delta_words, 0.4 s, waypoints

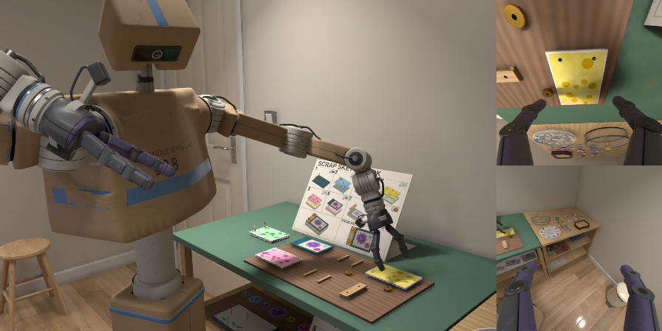R -122 116 534, 85 53 -6, 2 -13 -99, 126, tips 0 -74 146, 0 74 147. L 402 529 1162, 27 91 -33, 77 0 63, 104, tips 0 61 146, 0 -60 146. Base. Camera 597, -1 20 98, 100 3 0

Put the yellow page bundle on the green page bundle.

R right 0 tipaway 0 L left 1 down 44 away 1 open 1t500501499i500500500 B500500500
